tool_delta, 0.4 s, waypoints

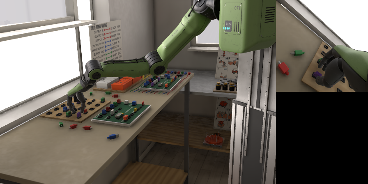R -293 497 1344, 3 100 9, -92 -1 39, 24, tips 15 27 124, 23 66 126, 6 66 125, -10 40 66. Base. Camera 545, -1 30 95, 100 4 0

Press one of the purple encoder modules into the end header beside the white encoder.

R499500504500500499498t500502500i500497500m500498500r500500500 B500500500
